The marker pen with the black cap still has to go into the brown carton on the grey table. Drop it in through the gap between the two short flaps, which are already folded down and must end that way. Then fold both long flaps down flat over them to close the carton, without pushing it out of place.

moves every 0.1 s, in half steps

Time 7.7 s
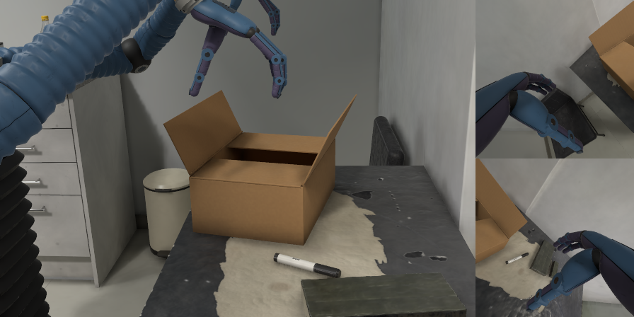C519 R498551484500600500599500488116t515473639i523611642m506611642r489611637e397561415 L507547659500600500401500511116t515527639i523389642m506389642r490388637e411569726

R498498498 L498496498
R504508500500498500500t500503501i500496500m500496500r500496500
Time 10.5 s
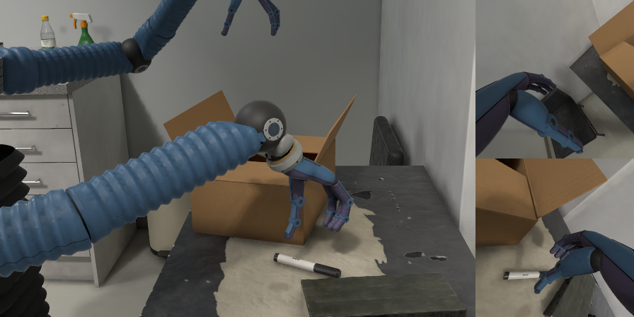C519 R530618491500600500592500540070t515499643i523584642m506584642r490585637e402590425 L507547659500600500401500511116t515527639i523389642m506389642r490388637e411569727

hold
hold
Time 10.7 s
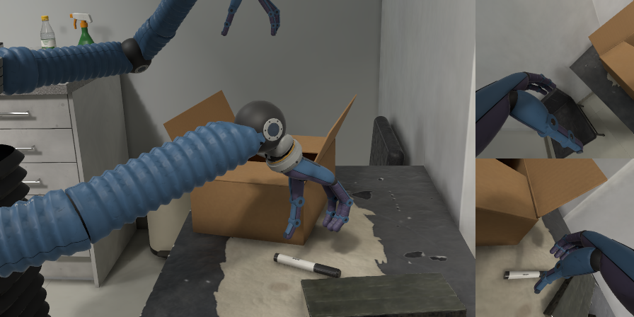C519 R529618491500600500592500540070t515499643i523584642m506584642r490585637e402590425 L507547659500600500401500511116t515527639i523389642m506389642r490388637e411569727

R498512498t500499499i500499500m500499500r500499500
R498530498500502500500t500503500i500495500m500496500r500495500
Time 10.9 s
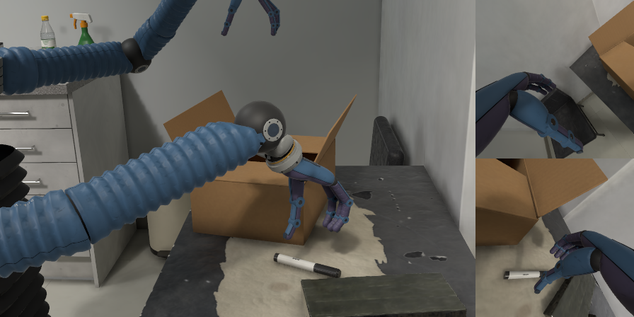C519 R530619491500600500592500540070t515498643i523584642m506584642r490585637e402591425 L507547659500600500401500511116t515527639i523389642m506389642r490388637e411569727

R498550496500504500500t500504500m500495500 L498496498
R500558496500506500500t500505501r500496500
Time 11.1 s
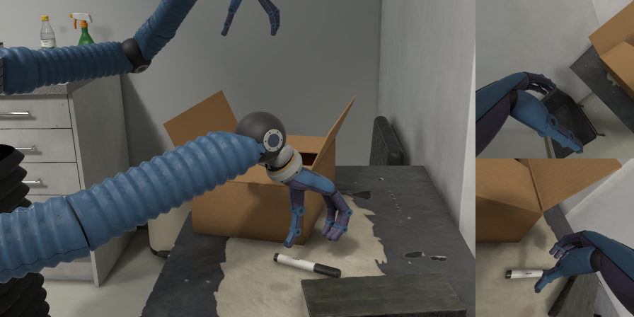C519 R530624491500600500592500538064t515501643i523580642m506581642r490581637e401593425 L507547659500600500401500511116t515527639i523389642m506389642r490388637e411569726

R500556498t500505501i500497500
R498546500t500501500i500499500m500499500r500499500
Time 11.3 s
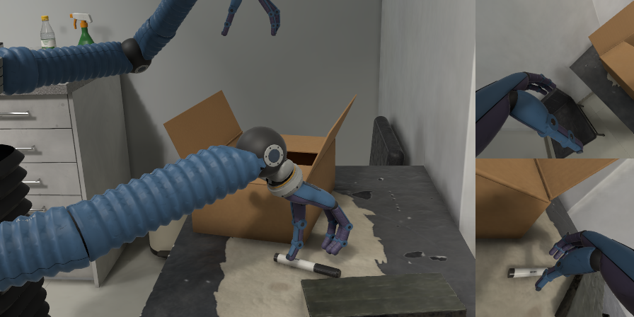C519 R530631491500600500593500537060t515504643i523579642m506579642r490580637e400596425 L507547659500600500401500511116t515527639i523389642m506389642r490388637e411569726

R498530498t500504500i500496500m500496500r500496500
R498518498t500504500i500495500m500495500r500495500
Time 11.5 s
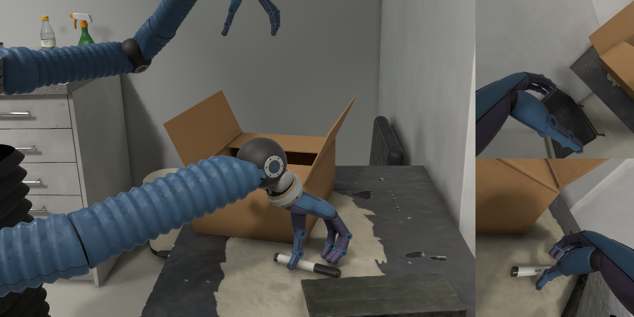C519 R530635491500600500593500537058t515505643i523578642m506578642r490579638e400597425 L507547659500600500401500511116t515527639i523389642m506389642r490388637e411569726

R496508498t499505500i500495500m500495500r500495500
Rt499505500i500495500m500495500r500495500
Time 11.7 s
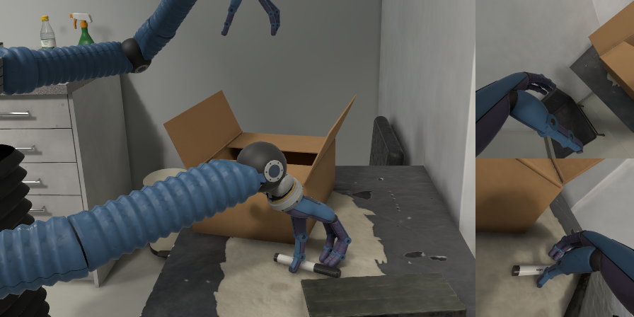C519 R530636491500600500593500537050t515509644i523574642m506574642r490575638e400598425 L507547659500600500401500511116t515527639i523389642m506389642r490388637e411569726

R498498498t500505500i500495500m500495500r500495500
Rt500505500i500495500m500495500r500495500
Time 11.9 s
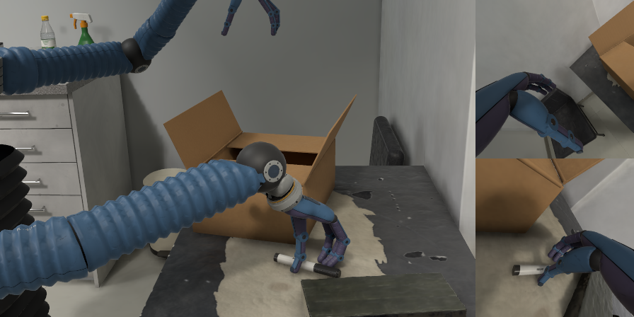C519 R530636490500600500593500537043t515513644i523571642m506571642r490572638e400598425 L507546659500600500401500511116t515527639i523389642m506389642r490388637e411569726

Rt500505500i500495500m500495500r500495500
Rt500505500i500495500m500495500r500495500
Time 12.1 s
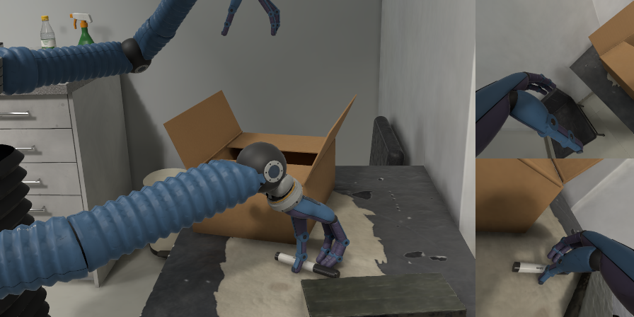C519 R530636490500600500593500537037t515515644i523567642m506568642r490569638e400598425 L507547659500600500401500511116t515527639i523389642m506389642r490388637e411569726

Rt500505500i500495500m500495500r500495500
Rt500505500i500495500m500495500r500495500
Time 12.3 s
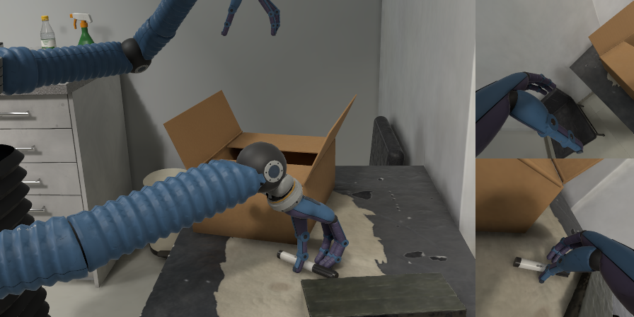C519 R530636490500600500593500537032t515518644i523564642m506565642r490566638e400598425 L507547659500600500401500511116t515527639i523389642m506389642r490388637e411569726

Rt500505500i500495500m500495500r500495500
Rt500505500i500495500m500495500r500495500
